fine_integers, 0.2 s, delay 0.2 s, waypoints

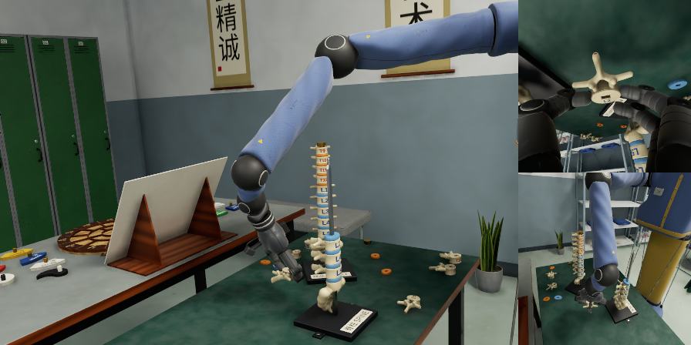R 741 47 72, -24 -37 -90, 69 -71 11, 36, tips 0 -30 158, 15 31 160, -15 25 159. Base. Camera 304 1236 596, 39 -90 -18, -92 -38 -7
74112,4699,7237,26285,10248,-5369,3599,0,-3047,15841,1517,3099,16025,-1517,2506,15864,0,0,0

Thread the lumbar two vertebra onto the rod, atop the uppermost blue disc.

71961,5752,17204,28409,7105,-5299,2182,0,-2705,15691,1517,2490,15817,-1517,2539,15842,17,-39,8
